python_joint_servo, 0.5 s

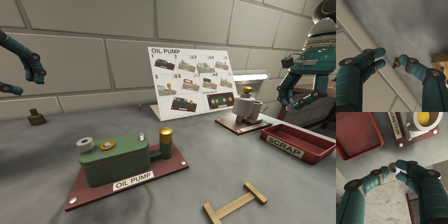R joints 68 73 -41 84 -96 97 -158, 523 -400 909, -1 1 -100, 100 5 -1, 10, tips 0 -13 145, 12 14 147, -12 14 146. L joints 80 98 -60 138 -115 72 -129, 460 318 984, 55 9 -83, -80 32 -50, 23, tips 0 21 145, 12 -20 147, -12 -19 146. Torso joints 446. Base. Camera 198 -2 1022, 92 -1 -39, -2 -100 0
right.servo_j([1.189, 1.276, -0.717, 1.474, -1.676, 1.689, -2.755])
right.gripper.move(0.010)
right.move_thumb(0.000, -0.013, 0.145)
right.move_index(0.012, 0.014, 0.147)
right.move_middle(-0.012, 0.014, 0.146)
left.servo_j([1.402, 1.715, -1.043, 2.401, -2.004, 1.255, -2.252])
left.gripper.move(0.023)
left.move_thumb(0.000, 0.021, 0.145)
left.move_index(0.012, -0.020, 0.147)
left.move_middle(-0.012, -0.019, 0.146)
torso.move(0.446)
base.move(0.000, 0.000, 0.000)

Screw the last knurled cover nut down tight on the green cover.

right.servo_j([1.431, 1.275, -0.817, 1.728, -1.517, 1.799, -2.691])
right.gripper.move(0.000)
right.move_thumb(0.000, 0.005, 0.136)
right.move_index(0.012, -0.002, 0.140)
right.move_middle(-0.012, -0.001, 0.140)
left.servo_j([1.402, 1.715, -1.043, 2.401, -2.003, 1.255, -2.252])
left.gripper.move(0.022)
left.move_index(0.012, -0.019, 0.147)
left.move_middle(-0.012, -0.018, 0.147)
